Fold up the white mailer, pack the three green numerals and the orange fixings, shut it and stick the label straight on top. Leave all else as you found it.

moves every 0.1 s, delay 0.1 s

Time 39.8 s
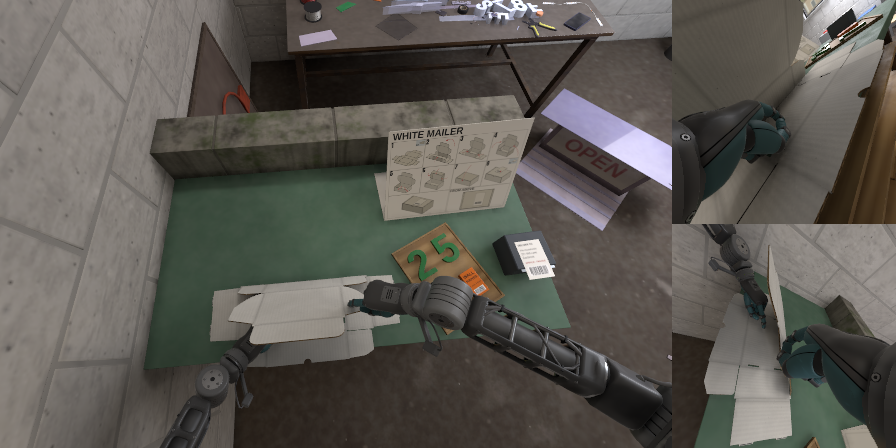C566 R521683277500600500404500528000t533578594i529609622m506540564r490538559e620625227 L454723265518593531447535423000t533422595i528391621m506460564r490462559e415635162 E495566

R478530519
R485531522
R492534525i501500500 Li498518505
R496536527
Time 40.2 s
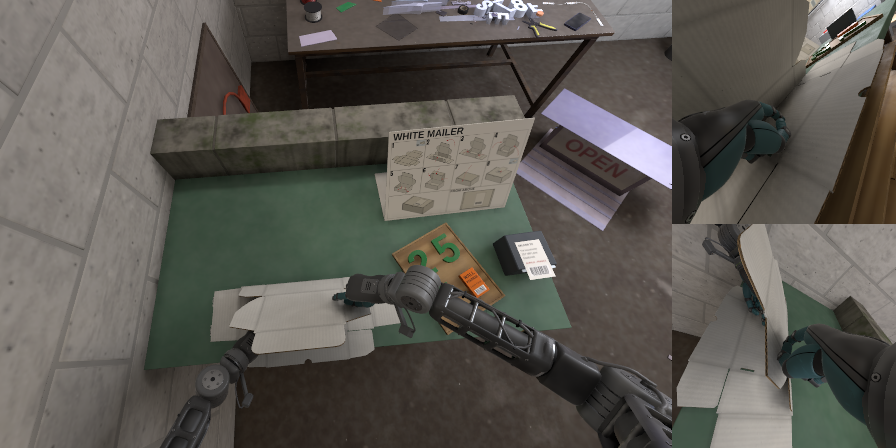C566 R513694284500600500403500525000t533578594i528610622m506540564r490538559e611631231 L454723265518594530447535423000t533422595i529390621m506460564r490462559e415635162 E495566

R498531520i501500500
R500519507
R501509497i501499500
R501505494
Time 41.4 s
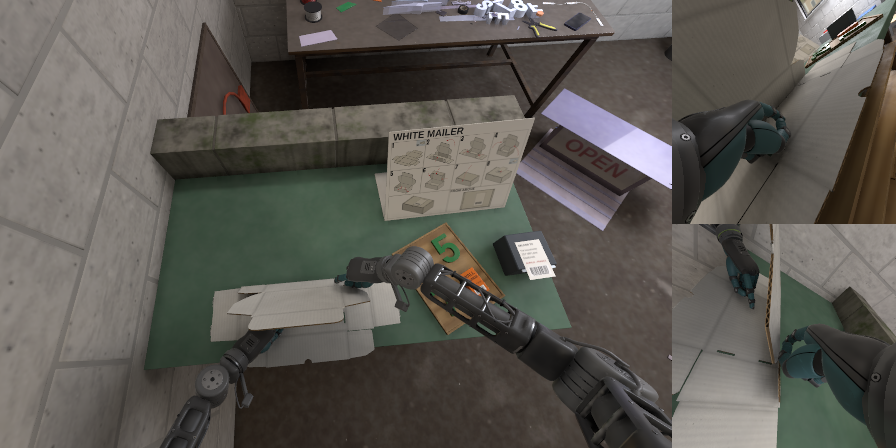C566 R515701298500600500403500525000t533578594i529609621m506540564r490538559e607632238 L454723265518594530447535423000t533422595i529390621m506460564r490462559e415635162 E495566

R539503521500501500500t500500501
R532508522500503500500
R524512523500504500500
R521514522500505500500
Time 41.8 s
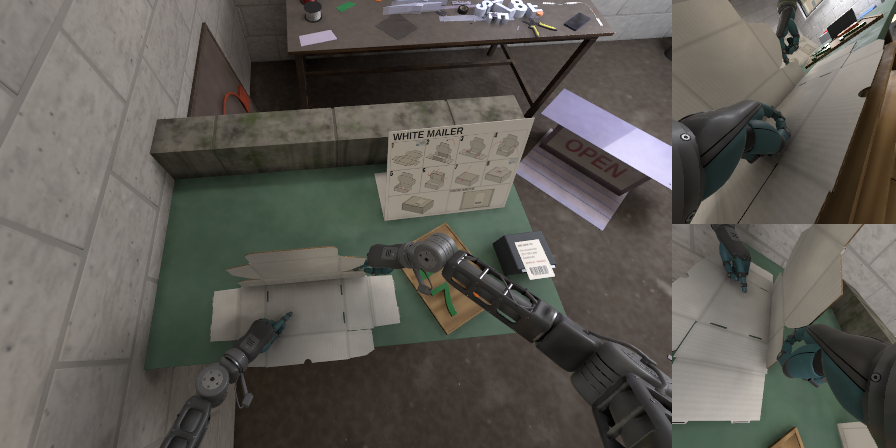C566 R530702308500600500404500528000t533578595i529610621m506540564r490538559e611628240 L454723265518593531447535423000t533422595i529390621m506460564r490462559e415635162 E495566

R514513516500506500500
R501512505500508500500
R493510497501507500500
R494506495
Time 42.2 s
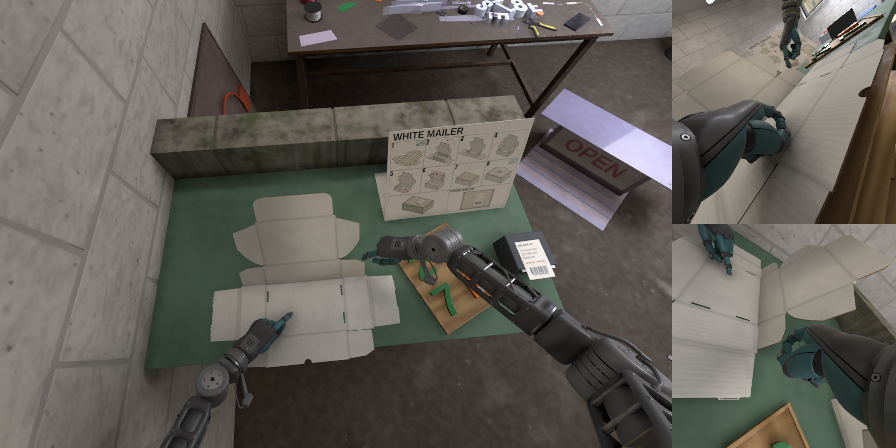C566 R535707314500600500406500535000t533578595i529610621m506540564r490538559e610629240 L454723265518593531447535423000t533422595i529390621m506460564r490462559e415635162 E495566

hold
hold
hold
hold
hold
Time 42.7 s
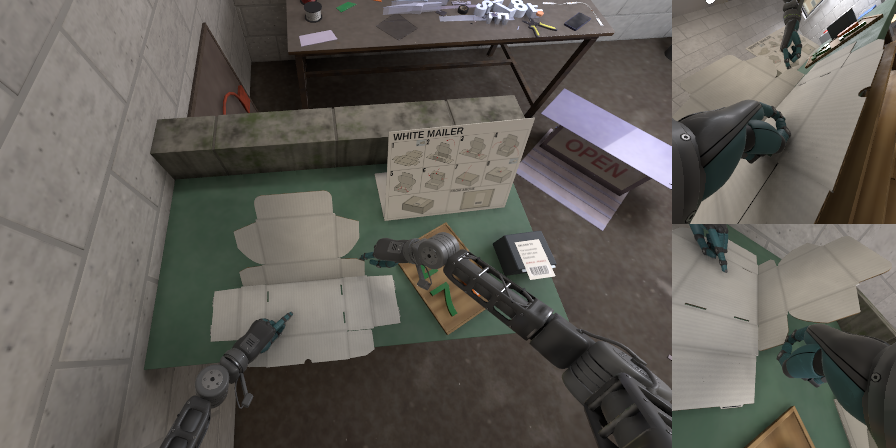C566 R533709313500600501408500538000t533578595i529610621m506540564r490538559e609630239 L454723265518593531447535423000t533422595i529390621m506460564r490462559e415635162 E495566

R500501498
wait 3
R497506493499500500500
R494510488
R493503482499497500500
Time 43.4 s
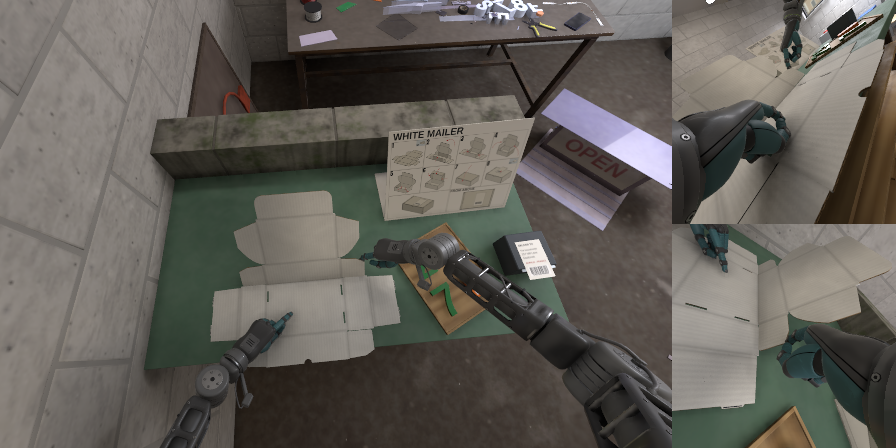C566 R533710311500600500408500539000t533578595i528610621m506540564r490538559e609630238 L454723265518593531447535423000t533422595i529390621m506460564r490462559e415635162 E495566

R493492480499495499500
R492486481500494499500
R487486482500494500500i501500500
R483488483
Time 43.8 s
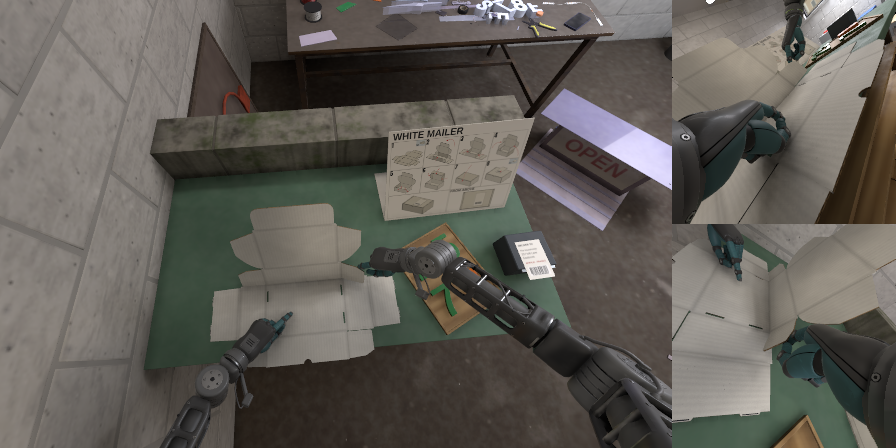C566 R530707304501600500405501533000t533578595i528609621m506540564r490538559e611629237 L454723265518593531447535423000t533422595i529390621m506460564r490462559e415635162 E495566

R480490484500501500500
R477494484500506500500i501501500 Li497518504
R476496485500510500500i501502500
R480499488500512500500
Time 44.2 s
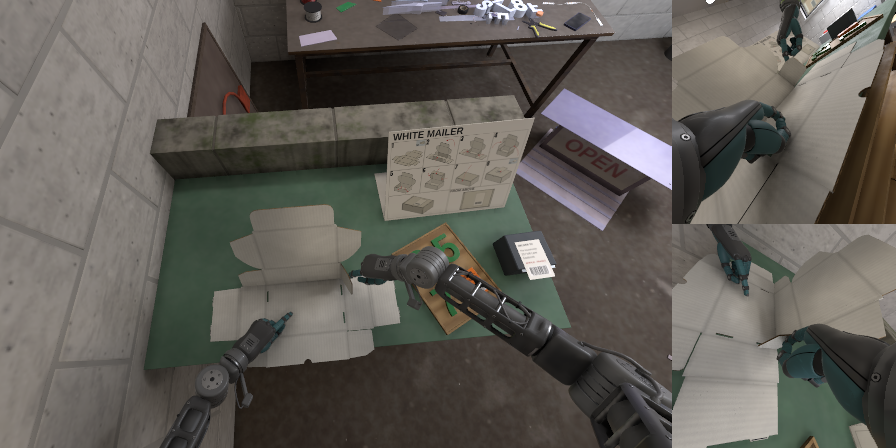C566 R521703298501600500407501536000t533578595i528608622m506540564r490538559e609632233 L454723265518593531447535423000t533422595i528391621m506460564r490462559e415635162 E495566

R484501490500512501500
R486502492500512500500i502503499
R486503492500512500500 Li498518505
R485504492500513500500i501502499
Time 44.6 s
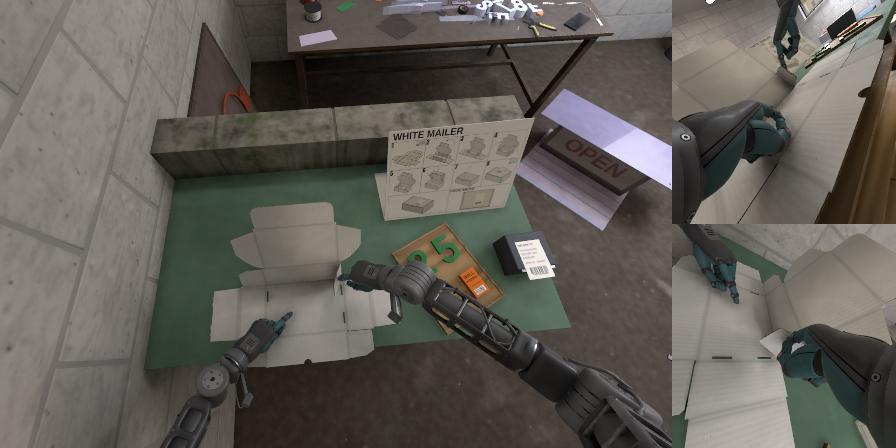C566 R515703294500600499415501552000t533578595i529610622m506540564r490538559e604637227 L454723265518593531447535423000t533422595i528391621m506460564r490462559e415635162 E495566

R486504492501514500500i500502499 Li499518505
R486505492501515500500i500501499
R486505493500516500500i500502499
R484507494500517499500i500502498
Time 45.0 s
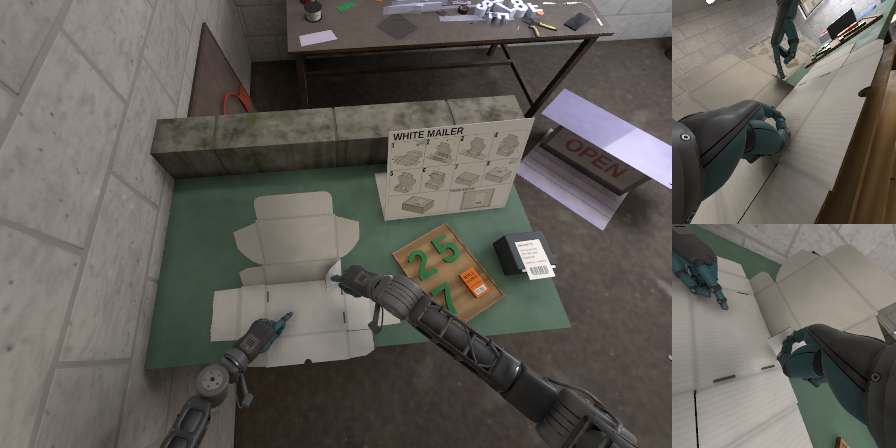C566 R509705291500600499427500569000t533578595i529611621m506540564r490538559e595643217 L454723265518593530447535423000t533422595i529390621m506460564r490462559e415635162 E495566

R481509496501518499500i500501499 Li498518504
R482511497501517499500i500500499
R485510500500514500500i500499500
R491507501500508500500i500499500
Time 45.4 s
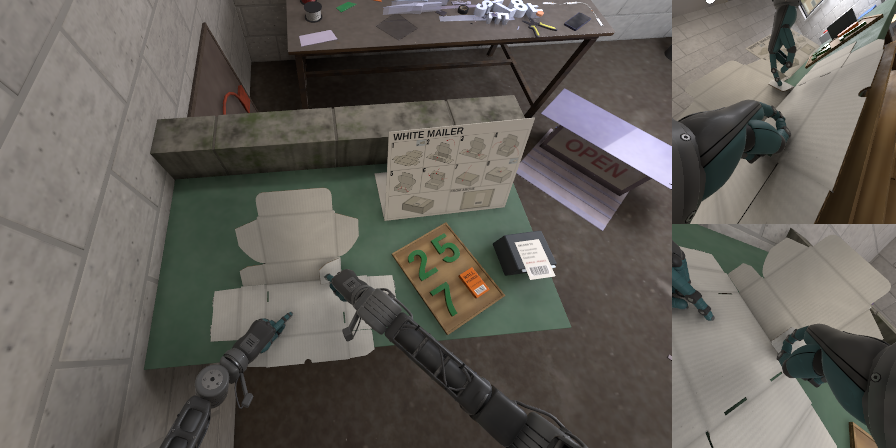C566 R503708290500600499447501585000t533578595i529611620m506540564r490538559e581647209 L454723265518594530447535423000t533422595i529390621m506460564r490462559e415635162 E495566

R496501501i500499500
R499485501 Li498518505
R499468501i500501500
R499456500
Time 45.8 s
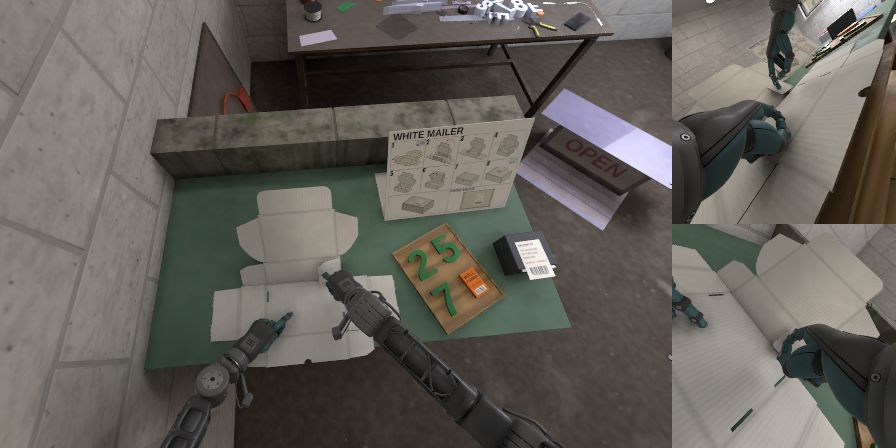C566 R501705291500600499451500587000t533578595i529609621m506540564r490538559e580647209 L454723265518594530447535423000t533422595i529390621m506460564r490462559e415635162 E495566

R500456499
R500472499i500499501
R500490499
hold
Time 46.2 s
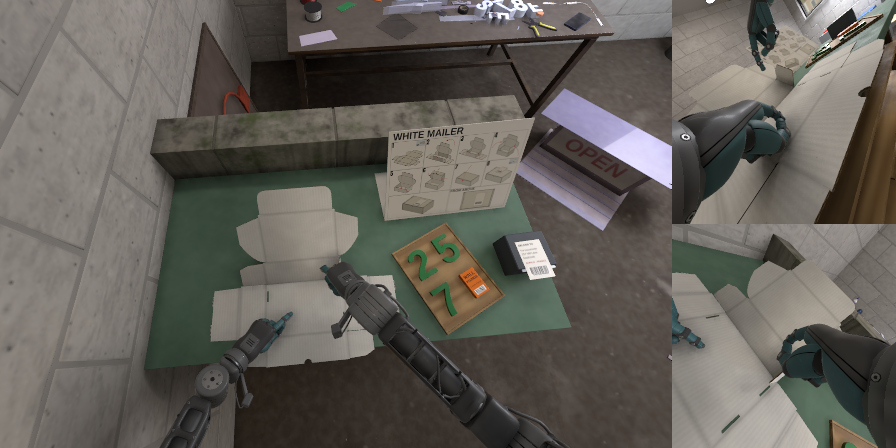C566 R501691291500600500450500587000t533578595i529610621m506540564r490538559e581647209 L454723265518593530447535423000t533422595i529390621m506460564r490462559e415635162 E495566

hold
hold
Li497519505
hold
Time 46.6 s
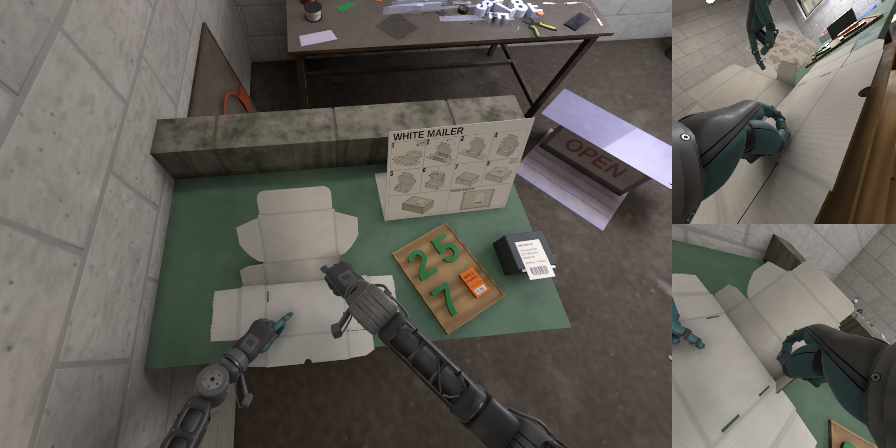C566 R501691291500600499450501587000t533578595i529610621m506540564r490538559e581647209 L454723265518594530447535423000t533422595i529390621m506460564r490462559e415635162 E495566

R500500496 L498508495
R502501479501496501500 L500499496497501502500
R505502460502492501500 L502491498496503502500
R507503448502489502500 L504488501495505503500i499515503
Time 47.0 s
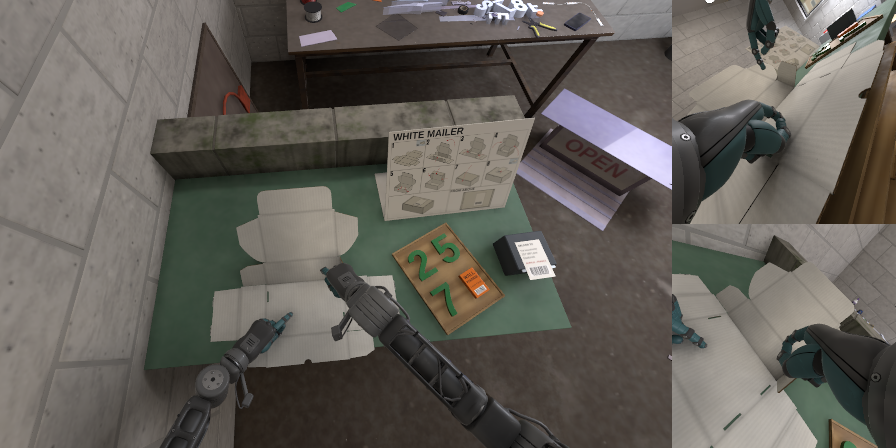C566 R502691286499600500447499585000t533578595i529610621m506540564r490538559e586646204 L455721265518594529446534423000t533422595i527398624m506460564r490462559e412634163 E495566

R506503448503489502500 L504489506494506505500i500507501e489500509
R506505450503489503500 L504491511493507506500i501498499e500505510
R504508450503490503500 L504493512493508507500i502486497e509509511
R503514452504491504500 L505494512493508507500i502485496e512511512
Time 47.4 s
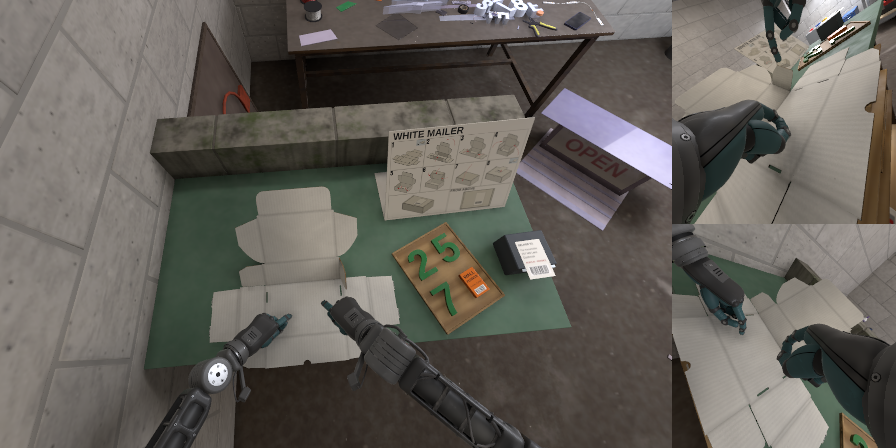C566 R504692267497600504436494577000t533578595i529610621m506540564r490538559e596640195 L456717267515597521439526425000t533422595i527407626m506460564r490462559e410634166 E495566

R501521454505493505500 L505495512493507507500i501488497e509511516
R499526457506494506500 L504495513493507507500e506510519
R498529459506495507500 L505495512492508507500e504510521
R499531462505496507500 L505495512492508507500
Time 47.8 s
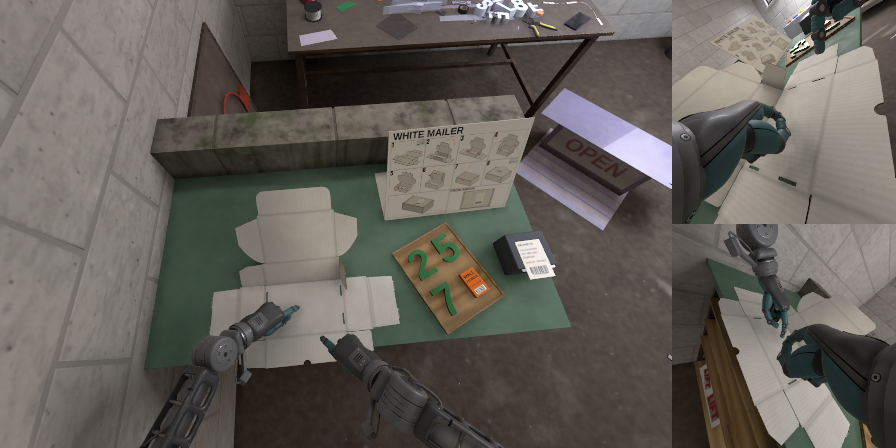C566 R504701247488599512429483568000t533578595i529610621m506540564r490538559e603631179 L458715272506599509428510431000t533422595i529390622m506460564r490462559e414640174 E495566

R499532467505496506500 L505495512493508507500
R498532475504497504500 L504496512493508507500
R498533485502498503500 L504498512494507507500
R499533495501499502500 L504503510494506505500
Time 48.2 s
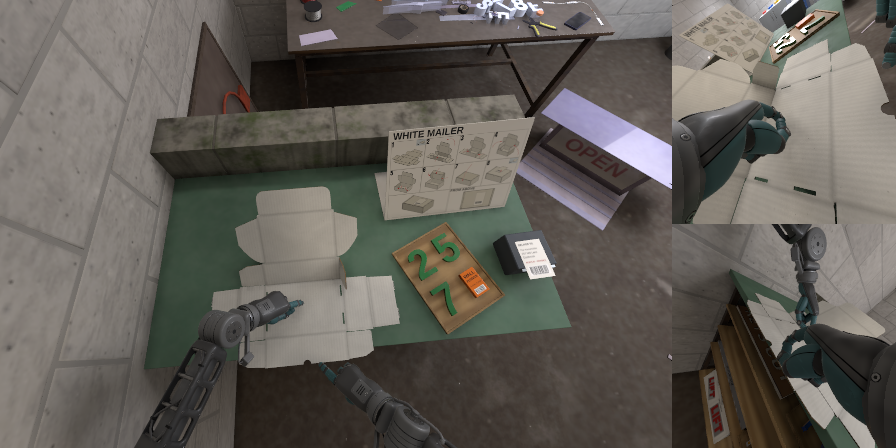C566 R503715234480596517427474563000t533578595i529610621m506540564r490538559e596629170 L459713277496600498420495440000t533422595i529390622m506460564r490462559e414643184 E495566

R501532500 L504508508495505504500
R500521501
hold
L500501499
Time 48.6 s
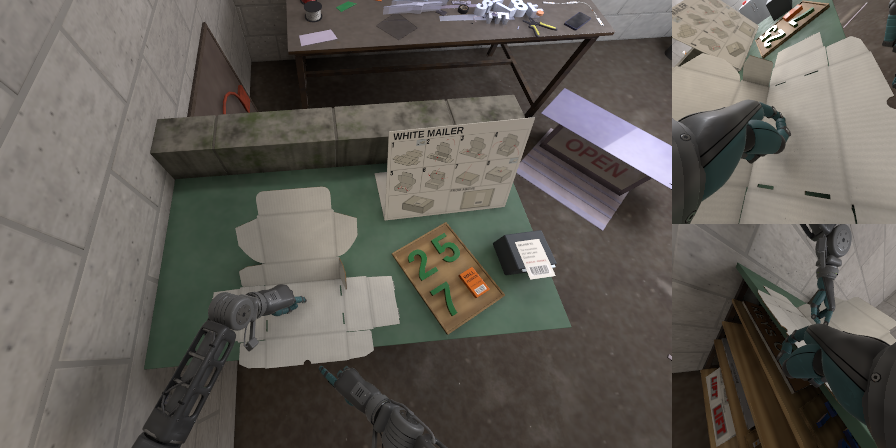C566 R503725234479596518427472562000t533578595i529610621m506540564r490538559e591632170 L460715279491599493417488445000t533422595i529390622m506460564r490462559e415644190 E495566

hold
L500501500
Li500500499
R501500501
L500502500
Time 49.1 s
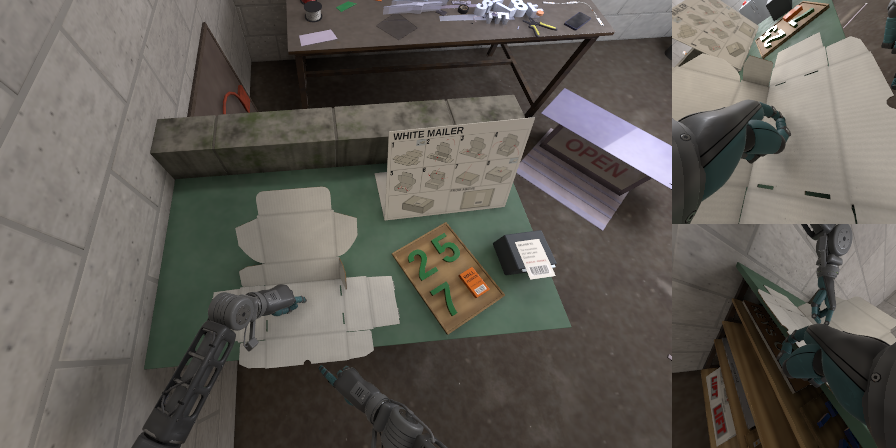C566 R503725234479596518427472563000t533578595i529610621m506540564r490538559e591632170 L460715279491599493417489445000t533422595i529390621m506460564r490462559e415644189 E495566

Li500501500
Li500500501
hold
hold
L500505499
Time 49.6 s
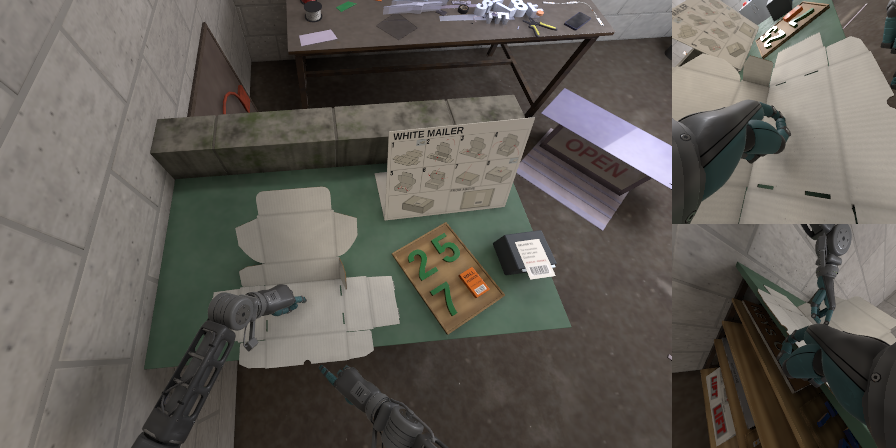C566 R503725234479596518427472563000t533578595i529610621m506540564r490538559e591632170 L460715279491599493417489445000t533422595i529390622m506460564r490462559e415644189 E495566

L500510499
L500512498
L499513497
L499512496
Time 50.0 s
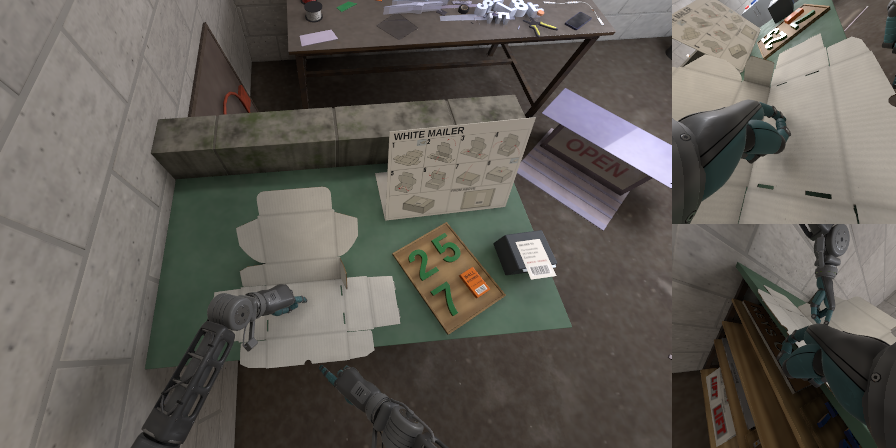C566 R503725234479596518427472563000t533578595i529610621m506540564r490538559e591632170 L460716280494600495417492445000t533422595i530390621m506460564r490462559e415644189 E495566

L499510495i498500500
L500509495i497502500
R501499500 L500509495
hold
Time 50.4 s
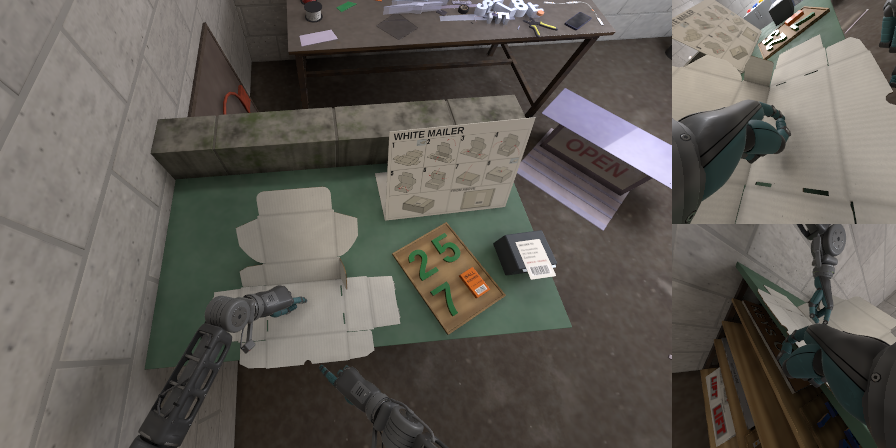C566 R503725234479596518427472563000t533578595i529610621m506540564r490538559e591632170 L459716279495600495417493445000t533422595i529387620m506460564r490462559e414644188 E495566

Li499503501
L500508497i499504502
Li499504502
Li499504503
R501500501 Li499506503
R501500503 L500509497i499507503
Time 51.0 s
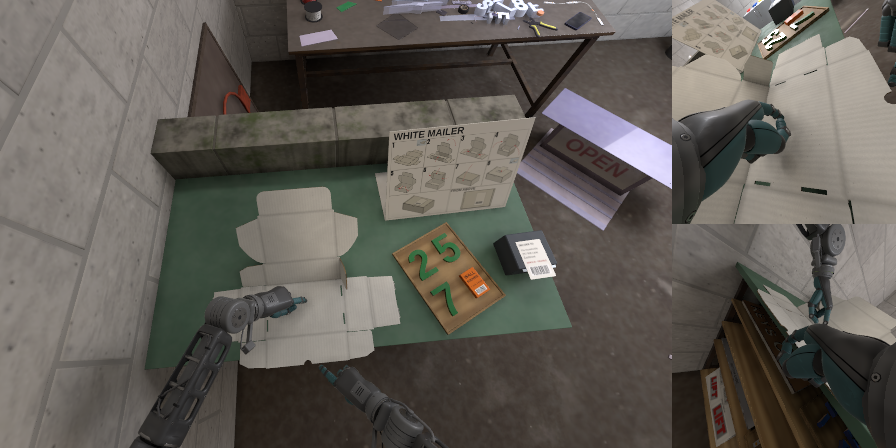C566 R503725234479596518427472563000t533578595i529610621m506540564r490538559e591632170 L459717279494600495417493445000t533422595i529386619m506460564r490462559e414643188 E495566

R501500505 Li499509504
R501500505 L500510497i499509504
R501500505 Li498510504
R501500504 Li498509504
